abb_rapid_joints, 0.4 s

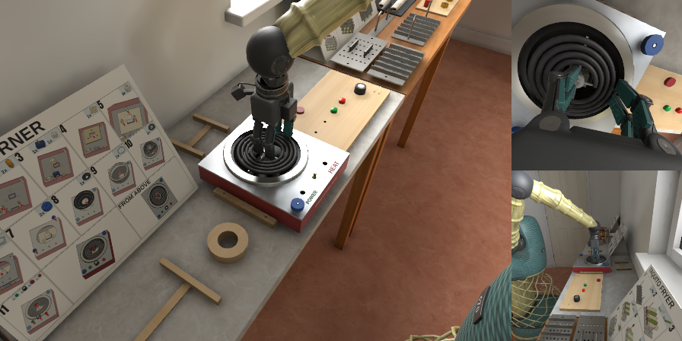R joints 139 28 38 113 -59 -64 57, 668 -155 79, 0 -13 -99, -1 -99 13, 66. Torso joints 466. Camera 355 396 664, 37 -57 -74, -83 -56 1
MoveAbsJ [138.6,28.1,38.2,113.0,-59.2,-63.6,57.0], vmax, fine, tool0;
g_MoveTo 66.1;
Set_torso [466.0];

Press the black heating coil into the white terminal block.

MoveAbsJ [138.9,27.4,37.6,112.9,-59.2,-64.2,57.1], vmax, fine, tool0;
g_MoveTo 64.2;
Set_torso [464.8];
